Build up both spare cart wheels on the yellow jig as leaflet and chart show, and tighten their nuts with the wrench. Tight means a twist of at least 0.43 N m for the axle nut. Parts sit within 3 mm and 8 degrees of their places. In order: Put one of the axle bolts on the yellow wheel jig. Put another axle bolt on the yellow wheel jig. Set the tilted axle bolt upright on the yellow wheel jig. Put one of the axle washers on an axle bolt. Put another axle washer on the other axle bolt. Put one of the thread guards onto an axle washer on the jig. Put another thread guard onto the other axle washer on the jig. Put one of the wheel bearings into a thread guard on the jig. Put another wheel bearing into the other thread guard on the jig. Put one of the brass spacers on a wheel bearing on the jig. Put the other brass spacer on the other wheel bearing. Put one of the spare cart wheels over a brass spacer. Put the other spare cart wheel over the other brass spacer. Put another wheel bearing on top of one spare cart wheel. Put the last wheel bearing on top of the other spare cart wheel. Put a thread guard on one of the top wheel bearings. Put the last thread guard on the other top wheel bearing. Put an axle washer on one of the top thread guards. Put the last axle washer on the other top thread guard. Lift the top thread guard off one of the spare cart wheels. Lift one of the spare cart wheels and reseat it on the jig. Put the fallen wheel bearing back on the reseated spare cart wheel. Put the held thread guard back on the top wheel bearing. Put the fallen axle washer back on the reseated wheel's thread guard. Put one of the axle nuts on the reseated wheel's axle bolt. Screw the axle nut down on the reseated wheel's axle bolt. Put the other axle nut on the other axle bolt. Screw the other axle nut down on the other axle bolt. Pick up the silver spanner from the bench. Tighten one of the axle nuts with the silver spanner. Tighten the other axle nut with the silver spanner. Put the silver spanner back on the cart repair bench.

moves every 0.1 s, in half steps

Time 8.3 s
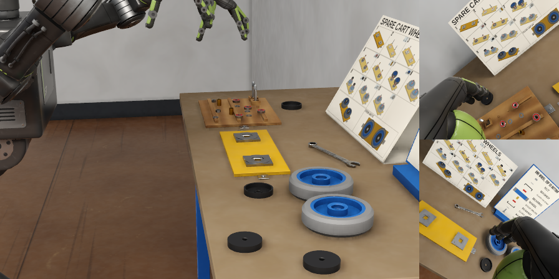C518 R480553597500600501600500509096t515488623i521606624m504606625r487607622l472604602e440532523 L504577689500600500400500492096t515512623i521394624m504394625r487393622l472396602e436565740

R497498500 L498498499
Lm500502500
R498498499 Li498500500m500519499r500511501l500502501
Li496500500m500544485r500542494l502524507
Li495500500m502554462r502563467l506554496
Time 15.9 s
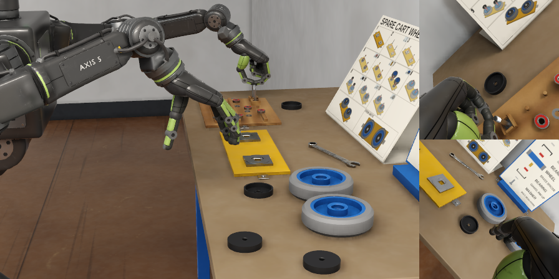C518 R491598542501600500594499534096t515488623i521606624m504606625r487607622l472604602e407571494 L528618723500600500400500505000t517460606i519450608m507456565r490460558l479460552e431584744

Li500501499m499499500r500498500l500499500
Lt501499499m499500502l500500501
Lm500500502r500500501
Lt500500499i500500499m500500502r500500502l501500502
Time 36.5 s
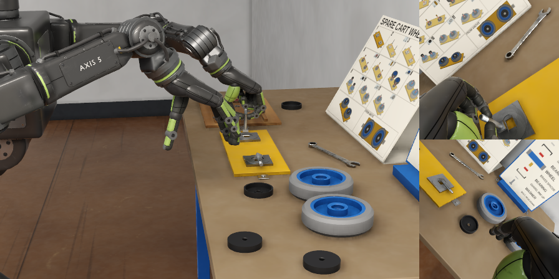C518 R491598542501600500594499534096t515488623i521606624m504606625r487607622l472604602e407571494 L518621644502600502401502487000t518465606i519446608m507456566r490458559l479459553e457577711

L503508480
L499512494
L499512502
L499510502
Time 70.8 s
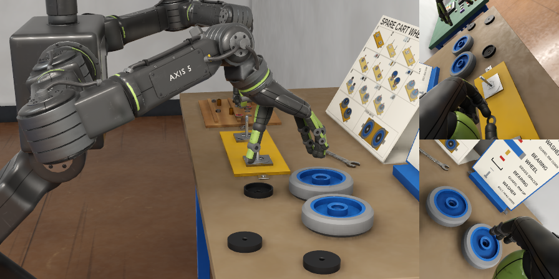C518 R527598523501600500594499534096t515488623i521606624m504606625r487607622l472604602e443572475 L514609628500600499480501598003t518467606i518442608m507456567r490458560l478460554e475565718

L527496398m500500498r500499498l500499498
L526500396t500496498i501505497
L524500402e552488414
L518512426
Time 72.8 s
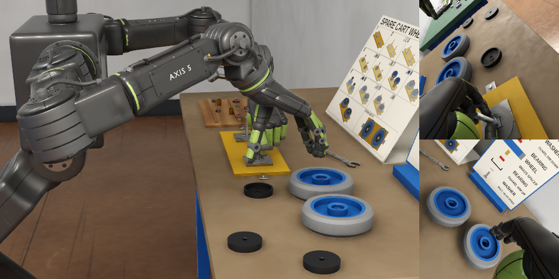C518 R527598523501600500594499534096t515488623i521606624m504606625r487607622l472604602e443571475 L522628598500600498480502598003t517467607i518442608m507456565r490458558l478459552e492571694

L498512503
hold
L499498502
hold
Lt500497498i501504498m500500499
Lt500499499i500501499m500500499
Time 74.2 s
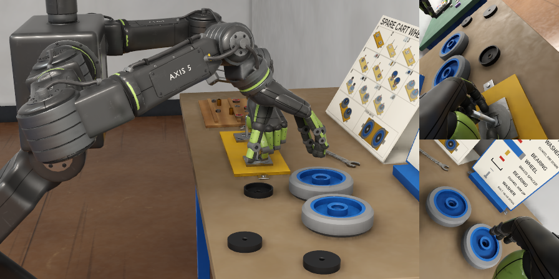C518 R527598524501600500594499534096t515488623i521606624m504606625r487607622l472604602e443571475 L522629599500600498480502598014t517474607i517433608m507456572r490459563l478460556e492572694

L498436503r500500502
L499414512500498500500r500500502l500500502
L498408526e488452516
L498434559500496500500r500501501l501500501
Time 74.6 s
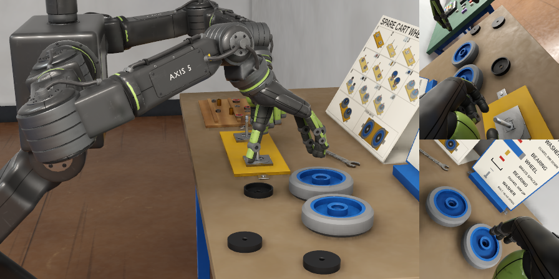C518 R527598523501600500594499534096t515488623i521606624m504606625r487607622l472604602e443571475 L522613601500600499479501598014t517474607i517433608m507456574r490459565l478460559e490564696

L498466589500492500500
L498488606500490500500l501501501
L498496609500492500500e446504575
L499500607500492500500
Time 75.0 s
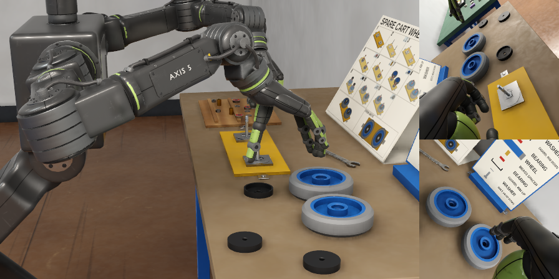C518 R527598524501600500594499534096t515488623i521606624m504606625r487607622l472604602e443571475 L522609622501600498473502596014t517474607i517433608m507456574r490460566l479461560e480564713

L498498606500492500500
L498498606500492500500
L499500607502490501500
L499500607502490501500e437504547
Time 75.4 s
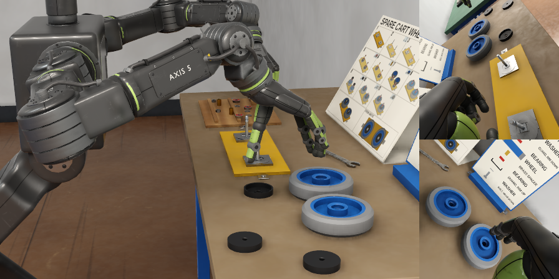C518 R527598524501600500594499534096t515488623i521606624m504606625r487607622l472604602e443572475 L522609645501600498466502594014t517474607i517433608m507456574r490460566l479461560e466567726

L498498609500492500500
L498498606500492500500
L498500606502492501500
L499502604502490501500
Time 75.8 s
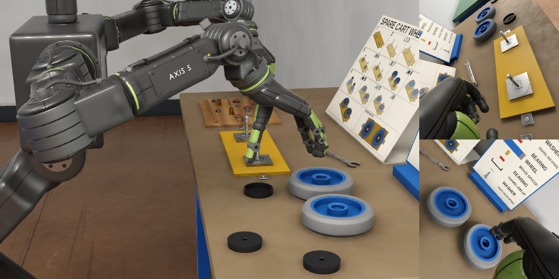C518 R527598524501600500594499534096t515488623i521606624m504606625r487607622l472604602e443571475 L522609669501600498460502592014t517474607i517433608m507456574r490460566l479461560e453569734

L498512602500490500500
L500538590500492500500e458510516
L499562572
L499566542500498500500
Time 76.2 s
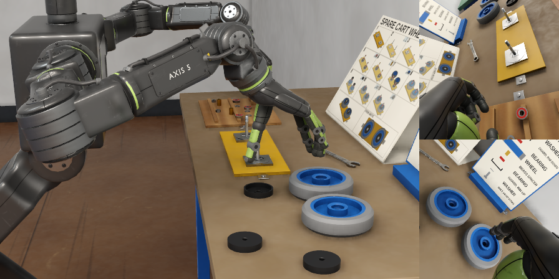C518 R526598524501600500594499534096t515488623i521606624m504606625r487607622l472604602e443571475 L522617688501600498455502589014t517474607i517433608m507456574r490460566l479461560e444572738

L500556517500498500500
L499532504
L500508500
hold
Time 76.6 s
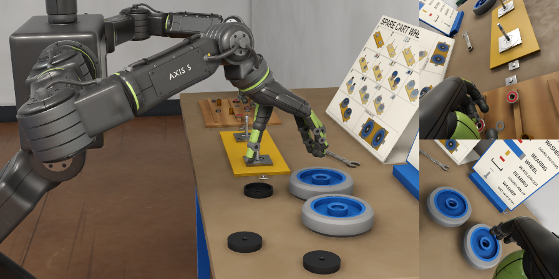C518 R527598524501600500594499534096t515488623i521606624m504606625r487607622l472604602e443571475 L523625691501600498455502589014t517474607i517433608m507456574r490460566l479461560e443575738

hold
L497512500
L497528500
L497532500
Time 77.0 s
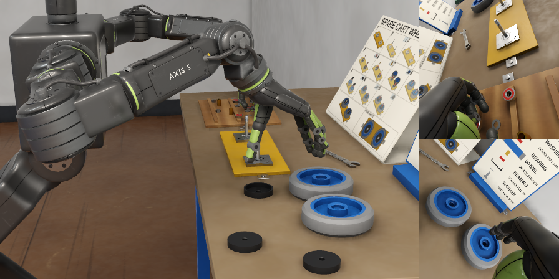C518 R527598524501600500594499534096t515488623i521606624m504606625r487607622l472604602e443571475 L522629691501600498455502589014t517474607i517433608m507456574r490460566l479461560e443575738

L498526499
L500518500
L500512500
hold
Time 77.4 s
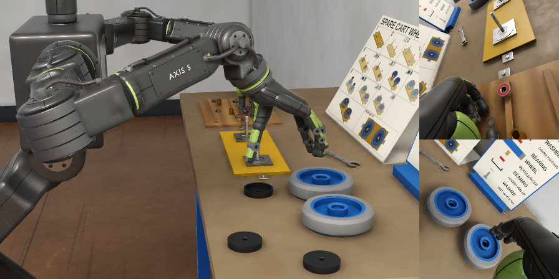C518 R526598524501600500594499534096t515488623i521606624m504606625r487607622l472604602e443571475 L523632691501600498454502589014t517474606i517433608m507456574r490460566l479461560e443577738

hold
Lt500499500
hold
Lt500495500i500505500
hold
L497502500i500505500
Lt500498500i500505500
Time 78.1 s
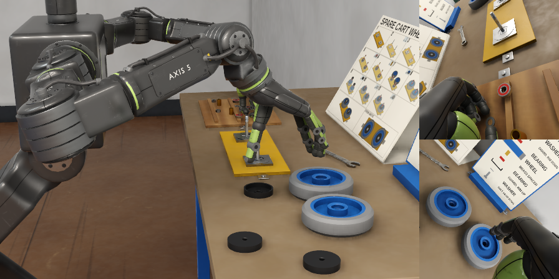C518 R526598524501600500594499534096t515488623i521606624m504606625r487607622l472604602e443571475 L523632691501600498454502589007t517469606i518438607m507456574r490460566l479461560e443577738

hold
Lt500498500i500505500
Lt500497500i500504500
Li500502500
